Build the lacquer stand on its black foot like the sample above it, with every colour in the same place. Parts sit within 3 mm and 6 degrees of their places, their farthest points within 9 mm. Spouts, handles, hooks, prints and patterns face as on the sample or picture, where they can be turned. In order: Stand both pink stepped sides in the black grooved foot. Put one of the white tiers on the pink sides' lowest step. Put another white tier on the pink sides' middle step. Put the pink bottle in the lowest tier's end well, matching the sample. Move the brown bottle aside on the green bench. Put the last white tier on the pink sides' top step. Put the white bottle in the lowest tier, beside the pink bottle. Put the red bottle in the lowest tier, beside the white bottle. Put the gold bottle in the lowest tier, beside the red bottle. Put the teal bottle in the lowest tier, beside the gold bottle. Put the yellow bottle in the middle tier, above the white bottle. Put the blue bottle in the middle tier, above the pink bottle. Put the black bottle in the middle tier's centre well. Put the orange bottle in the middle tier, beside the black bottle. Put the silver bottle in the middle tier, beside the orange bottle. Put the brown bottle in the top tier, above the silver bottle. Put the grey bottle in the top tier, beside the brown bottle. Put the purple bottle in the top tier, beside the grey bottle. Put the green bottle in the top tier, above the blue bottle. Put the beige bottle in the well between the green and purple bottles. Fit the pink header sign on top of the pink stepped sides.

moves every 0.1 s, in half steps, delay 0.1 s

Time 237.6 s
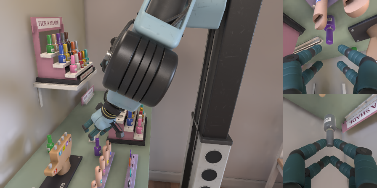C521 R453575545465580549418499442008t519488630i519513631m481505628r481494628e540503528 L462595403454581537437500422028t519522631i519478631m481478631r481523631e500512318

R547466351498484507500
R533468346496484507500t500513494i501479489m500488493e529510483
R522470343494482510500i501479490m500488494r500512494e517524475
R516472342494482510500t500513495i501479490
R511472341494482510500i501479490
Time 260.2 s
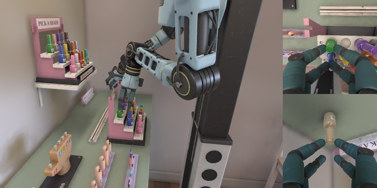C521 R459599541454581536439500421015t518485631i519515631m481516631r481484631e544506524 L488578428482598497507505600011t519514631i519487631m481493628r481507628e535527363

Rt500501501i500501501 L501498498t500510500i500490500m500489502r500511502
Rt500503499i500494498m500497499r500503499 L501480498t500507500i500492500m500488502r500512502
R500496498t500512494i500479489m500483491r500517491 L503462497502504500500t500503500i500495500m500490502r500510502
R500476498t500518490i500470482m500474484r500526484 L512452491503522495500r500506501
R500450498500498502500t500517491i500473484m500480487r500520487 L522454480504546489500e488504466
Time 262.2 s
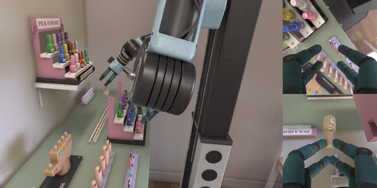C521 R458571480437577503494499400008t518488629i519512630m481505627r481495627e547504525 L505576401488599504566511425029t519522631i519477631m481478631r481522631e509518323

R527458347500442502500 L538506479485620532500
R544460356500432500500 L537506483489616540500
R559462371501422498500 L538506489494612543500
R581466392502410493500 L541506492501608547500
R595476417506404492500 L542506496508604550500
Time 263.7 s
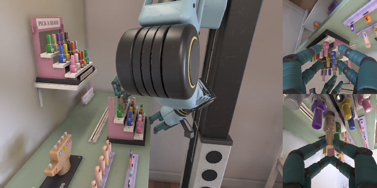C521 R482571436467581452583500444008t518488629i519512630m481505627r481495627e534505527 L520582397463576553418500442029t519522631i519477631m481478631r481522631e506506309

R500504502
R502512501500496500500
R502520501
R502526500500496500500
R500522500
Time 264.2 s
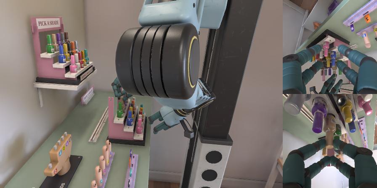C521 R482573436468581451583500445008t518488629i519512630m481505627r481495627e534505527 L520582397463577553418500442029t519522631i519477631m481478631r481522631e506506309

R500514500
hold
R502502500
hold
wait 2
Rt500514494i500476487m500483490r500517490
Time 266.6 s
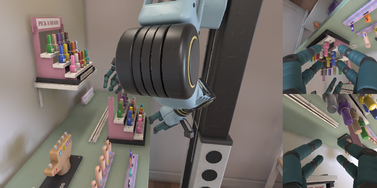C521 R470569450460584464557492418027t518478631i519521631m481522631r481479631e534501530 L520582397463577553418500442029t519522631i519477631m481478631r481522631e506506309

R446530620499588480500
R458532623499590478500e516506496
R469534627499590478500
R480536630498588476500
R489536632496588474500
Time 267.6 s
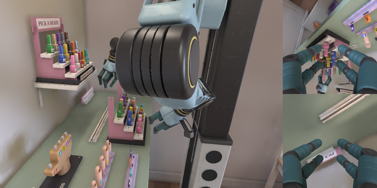C521 R457582502473596502440485422027t518478631i519521631m481522631r481479631e537501530 L520582397463577553418500442029t519522631i519477631m481478631r481522631e506506309

R428516610477590491500
R408508598477586499500
R395506587479584505500
R388510572480578511500
R391522559484570512500
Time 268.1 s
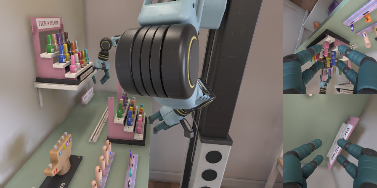C521 R440586524479598501406480473027t518478631i519521631m481522631r481479631e527507524 L520582398463577552418500442029t519522631i519477631m481478631r481522631e506506309

R407544543488554511500
R433566528494540510500
R460572514498524507500
R481566507
R492544502
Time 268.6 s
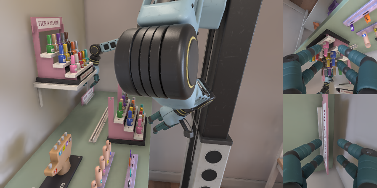C521 R425596531474596501404474507027t518478631i519522631m481522631r481479631e508511513 L520582397463577553418500442029t519522631i519477631m481478631r481522631e506506309

hold
hold
hold
hold
hold
R500520500t500504500i500496500m500495500r500504500
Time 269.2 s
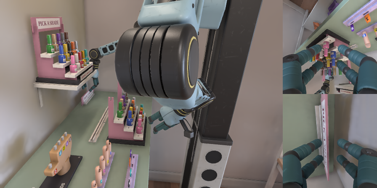C521 R424601532473596502404473507027t518478631i519522631m481522631r481479631e503512510 L520582398463577553418500442029t519522631i519477631m481478631r481522631e506506309

R500538500
R502542500t500504500i500496500m500495500r500504500
R501532498t500504500i500496500m500495500r500504500
R501518498t500504500i500496500m500495500r500504500
Rt500504500i500496500m500495500r500504500
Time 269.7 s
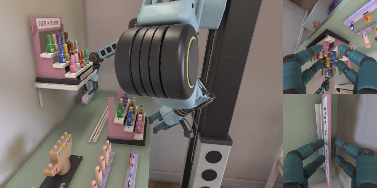C521 R424607532473596502404473507017t518484631i519517631m481515631r481484631e497510505 L520582397463577553418500442029t519522631i519477631m481478631r481522631e506506309

Rt500504500i500496500m500495500r500504500
Rt500504500i500496500m500495500r500504500
Rt500504500i500496500m500495500r500504500
Rt500504500i500496500m500495500r500504500
Rt500504500i500496500m500495500r500504500
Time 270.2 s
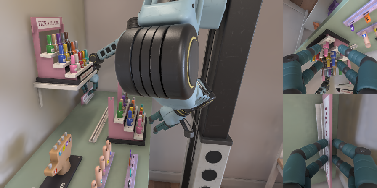C521 R424608532473596502404473507005t518490631i519511631m481508631r481489631e494509504 L520582397463577553418500442029t519522631i519477631m481478631r481522631e506506309

Rt500499500i500496500m500500499r500499500
Rt501500500i500500501m500498499r500501500
Rt500509496i500488494m500484492r500514493
Rt500518491i500476486m500473485r500527485
Rt500523486i500468477m500466476r500534477
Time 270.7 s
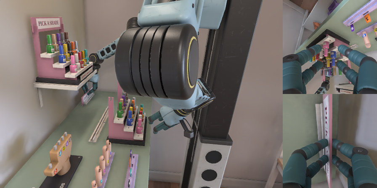C521 R424608532473596502404473507000t519491631i519507631m481507631r481491631e494509504 L520582397463577553418500442029t519522631i519477631m481478631r481522631e506506309

R502498500t500522487i500470479
Rr500532478
hold
Ri500470478
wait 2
R500480500 Lt500512500i500488500m500488500r500512500
R502460500 Lt500524500i500476500m500476500r500524500
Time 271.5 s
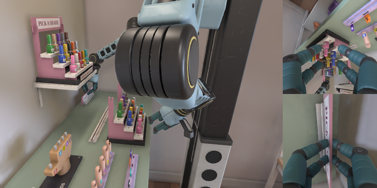C521 R424608532473596502404473507000t519493630i519506630m481506631r481492630e495509504 L520582397463577553418500442030t519523631i519477631m481477631r481523631e506506309

R504440499 Lt500532500i500467500m500466500r500534500
R510424498500500502500 Lt500530500i500468499m500467500r500533500
R522416497 L502500500i500477499m500477499r500523499
R536412495500500502500 Lt500511499
R558420494501500504500
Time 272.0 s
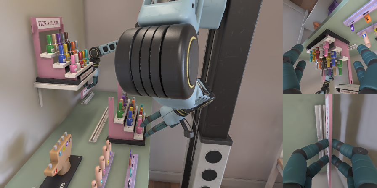C521 R424597532472596502404472507000t519493630i519506630m481506631r481492630e507512512 L520582398463577553418500442106t519562632i519439632m481439632r481561632e506506309

R580430491501500504500 Lm500498500r500502500
R601440484501500506500
R616448470501500506500
R617450447500498510500
R611450422501498512500
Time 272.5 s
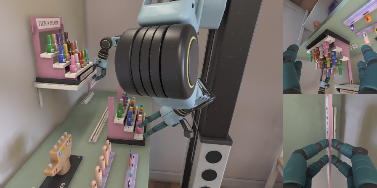C521 R440583530469595504405469507000t519493630i519506630m481506631r481492630e530509523 L520582398463577553418500442112t519566631i519434631m481434631r481566631e506506309

R594448395501498514500
R574446373501500514500
R552448358501500514500
R536450351500500516500
R528452349500500516500
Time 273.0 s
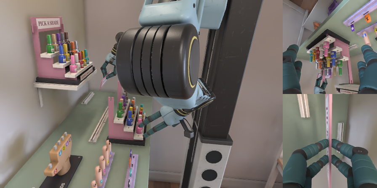C521 R457573510461592505408460506000t519493630i519506630m481506631r481492630e551503525 L520582398463577553418500442112t519566631i519434631m481434631r481566631e506506309

R526454350500500516500
R532454350499500515500t500520489
R538454351501500512500
R549456354498500511500
R559458358498500509500
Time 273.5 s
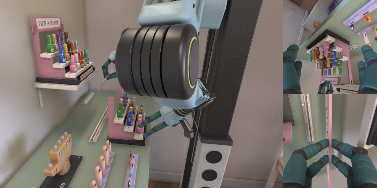C521 R463564480451587506413451506000t519493630i519506630m481506631r481492630e557512513 L520582397463577553418500442112t519566631i519434631m481434631r481566631e506506309

R569460366498500507500
R571464378497500505500
R563476403
R547488429
R529496460499498502500
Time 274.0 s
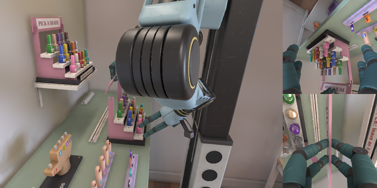C521 R476557454447585505415447506000t519493630i519506630m481506631r481492630e564516498 L520582397463577553418500442112t519566631i519434631m481434631r481566631e506506309

R514500480
hold
hold
hold
hold
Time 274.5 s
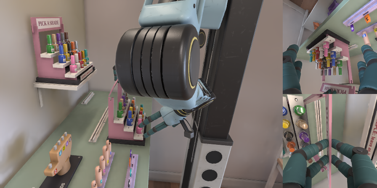C521 R479556448446584504416446506000t519493630i519506630m481506631r481492630e566516496 L520582397463576553418500442112t519566631i519434631m481434631r481566631e506506309

hold
R499500502 L499500502
R499502504
hold
L499500502
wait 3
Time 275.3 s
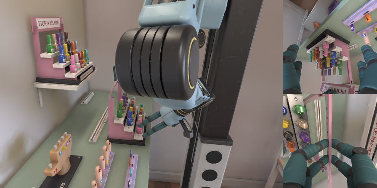C521 R479557449447584504416446506000t519493630i519506630m481506631r481492630e566516496 L520582398463577553418500442112t519566631i519434631m481434631r481566631e506506309

R500504502501502498500
R499508502
R499512502
R499512502500500498500
R500508498
R501504496
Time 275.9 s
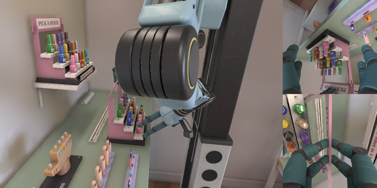C521 R479558449448585505415447506000t519493630i519506630m481506631r481492630e566516495 L520582398463576553418500442112t519566631i519434631m481434631r481566631e506506310

R501504494
R501502494
R498502492
R498502492
R498502492
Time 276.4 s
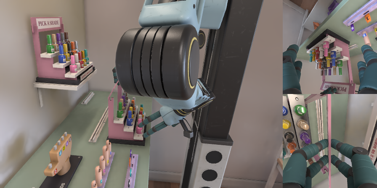C521 R479559448448585505415448506000t518492630i519506630m481506631r481492630e566517495 L520582398463577553418500442112t519566631i519434631m481434631r481566631e506506310

R499502496
R499502504
R501502512
R501502512
hold
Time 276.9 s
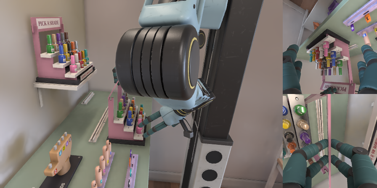C521 R479559449448585505415448506000t519492630i519506630m481506631r481492630e566516495 L520582398463576553418500442112t519566631i519434631m481434631r481566631e506506309

R500504502
R499504496i501471479m501467476r501532477
hold
hold
hold
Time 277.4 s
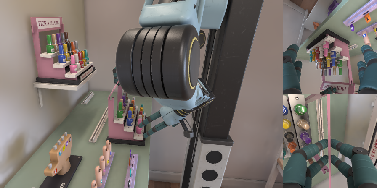C521 R479559448448585505415448506000t519492630i519506629m481506631r481492630e566517495 L520582398463576553418500442112t519566631i519434631m481434631r481566631e506506309

hold
R498500499504500499500
R498498499506500499500
R497498497
hold
R499500496500500500500
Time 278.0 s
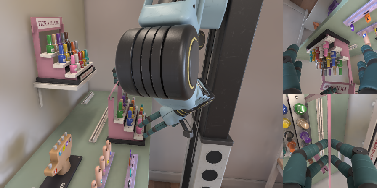C521 R479559448448585507415448505000t519492630i519506629m481505631r481492630e565517494 L520582398463577553418500442112t519566631i519434631m481434631r481566631e506506310

R499502496
R501502496498500500500
hold
R499500496
R499500494i501471480m501468477r501533477
hold
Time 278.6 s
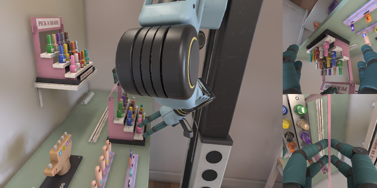C521 R479559448448585507415448505000t518492630i519506629m481505631r481492630e565517493 L520582398463577553418500442112t519566631i519434631m481434631r481566631e506506310

R499502496498500500500
hold
R500502502e496498509
R501502504
R499502506
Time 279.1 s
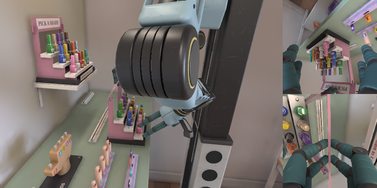C521 R479559447448585506415448505000t518492630i519506629m481506631r481492630e565517493 L520582398463576553418500442112t519566631i519434631m481434631r481566631e506506309

hold
R499502504498500500500
hold
hold
R500502502t499520489i501471480m501468477r501533476
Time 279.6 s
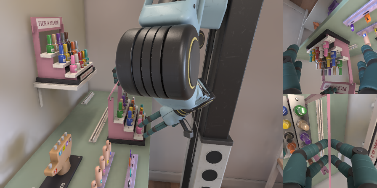C521 R479559448448585505415447506000t518492630i519506629m481506631r481492630e565517495 L520582398463576553418500442112t519566631i519434631m481434631r481566631e506506310

hold
hold
R500500500
R500502500501500494500
R498504500498500484500
R498506500497500480500
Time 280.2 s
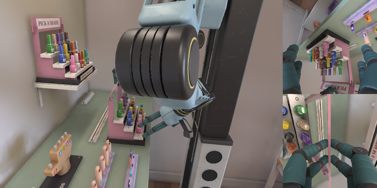C521 R479560448448585505415448506000t518492630i519506629m481506631r481492630e565517495 L520582398463576553418500442112t519566631i519434631m481434631r481566631e506506310

hold
R502504501
R504504501
R507504502
R507502504500496500500
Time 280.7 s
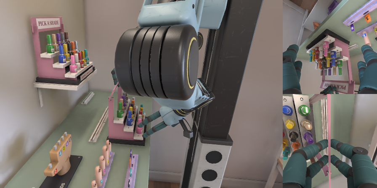C521 R479561448456590504411456507000t518492630i519506629m481506631r481492630e563519493 L520582398463577553418500442112t519566631i519434631m481434631r481566631e506506310

R505502505500492500500
R505502505500490500500
R504500501500496498500
R502500493499508496500
R501500487499518494500
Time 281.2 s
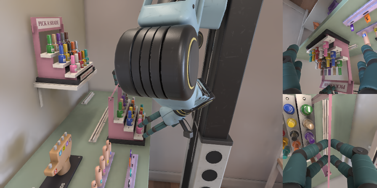C521 R480561449456590503410456504000t518492630i519506630m481505630r481492630e563518494 L520582398463576553418500442112t519566631i519434631m481434631r481566631e506506310

R502500489501518494500
R499500496500508492500i501472481m501468478r501533476
R499500506499492488500
R497500513498482484500
R495500512498482482500t500522488i501473482m501468478r501533476
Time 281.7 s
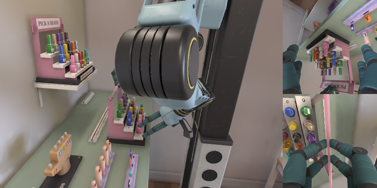C521 R480561448460592505409460509000t518491630i519505629m481506630r481492630e562520490 L520582398463576553418500442112t519566631i519434631m481434631r481566631e506506310

R495500505498494482500
R495498495500508482500t500521488i501472481m501469479r501534475
R492498492499516480500
R492500494499516480500
R489500497497508478500
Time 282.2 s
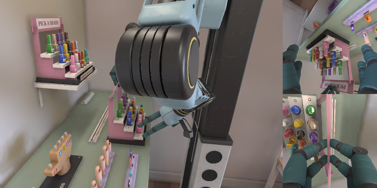C521 R479561448473596504404473509000t518492630i519505629m481505631r481492631e556524486 L520582398463577553418500442112t519566631i519434631m481434631r481566631e506506310

R488502501497498472500
R484504504497494470500i501474482m501468478r501534475
R484504504497494472500
R486502501497496478500
hold
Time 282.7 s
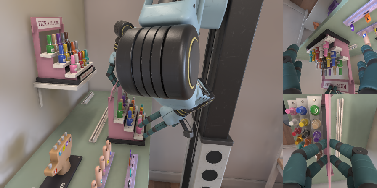C521 R477561448489599502401489508000t518491630i519505629m481505631r481492631e548526481 L520582398463576553418500442112t519566631i519434631m481434631r481566631e506506310

hold
hold
hold
R500506502
R500514502
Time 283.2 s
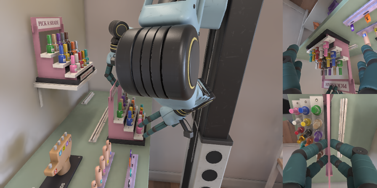C521 R476561448495600502400495507000t518492630i519505629m481505631r481492631e545527479 L520582398463576553418500442112t519566631i519434631m481434631r481566631e506506310

R500518502
R500518502
R500512500498500500500
R500508500
R500504500
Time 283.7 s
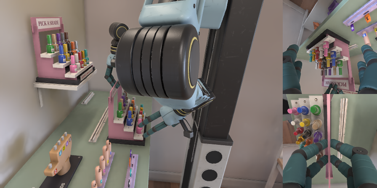C521 R476563449495600501400495507000t518492630i519505629m481505631r481492630e545527480 L520582398463576553418500442112t519566631i519434631m481434631r481566631e506506310

R500500500
hold
R500500500
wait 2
Rt500511495i500485492m500483491r500519489
Rt500499500i500499500m500499500r500499500
Rt500498500i500502500m500502500r500498500
Rt500496500i500504500m500504500r500496500
Rt500493500i500509500m500511500r500493500
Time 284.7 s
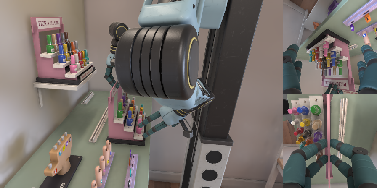C521 R476563448495600501400495507001t518489631i519507630m481507631r481489631e545527480 L520582398463577553418500442112t519566631i519434631m481434631r481566631e506506310

Rt500492500i500510501m500511500r500492500
Rt500495500m500508500r500495500
hold
R501490504499500504500m500501500
R502470508496500511500
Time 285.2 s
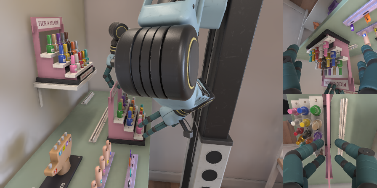C521 R476563448495600501400495507019t518482631i519517631m481518631r481482631e545527480 L520582398463576553418500442112t519566631i519434631m481434631r481566631e506506309

R505456530494500516500
R509452562492500516500
R511460598489500513500
R513474631489500505500
R514486651490500500500
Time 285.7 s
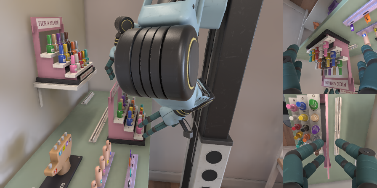C521 R477556456487599496401487508020t518482631i519518631m481518631r481482631e551525485 L520582398463576553418500442112t519566631i519434631m481434631r481566631e506506310

R516496661491500496500
R520502662493500496500
R522506659495500495500
R521508641497500495500
R517508613497500497500
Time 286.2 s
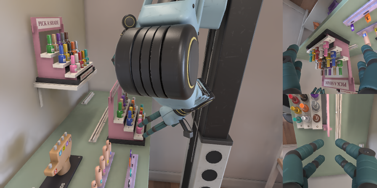C521 R480555487488599489401489508020t518482631i519518631m481518631r481482631e561519497 L520582398463576553418500442112t519566631i519434631m481434631r481566631e506506310

R512506575
R508504541
hold
hold
hold
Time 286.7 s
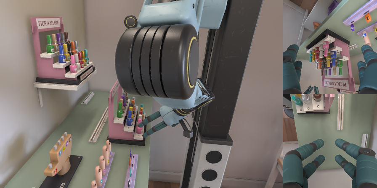C521 R482556502490599487401491509020t518482631i519518631m481518631r481482631e563516501 L520582398463577553418500442112t519566631i519434631m481434631r481566631e506506310

hold
hold
hold
hold
hold
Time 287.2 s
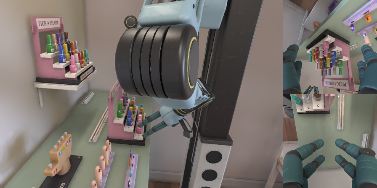C521 R482556502490599488401491509020t518482631i519518631m481518631r481482631e563516501 L520582398463577553418500442112t519566631i519434631m481434631r481566631e506506310

hold
hold
hold
hold
hold
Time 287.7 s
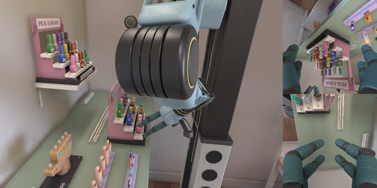C521 R482556502490599488401491509020t518482631i519518631m481518631r481482631e563516501 L520582398463577553418500442112t519566631i519434631m481434631r481566631e506506310

done
